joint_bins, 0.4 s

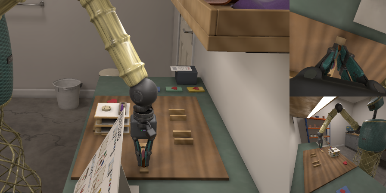R joints 129 9 -17 98 15 -32 60, 746 -443 44, 1 0 -100, -100 0 -1, 10. Torso joints 655. Base. Camera 703 -1417 660, 4 92 -38, 100 -4 2

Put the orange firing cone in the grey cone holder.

145 117 127 138 129 119 133 17 128 128 128 128
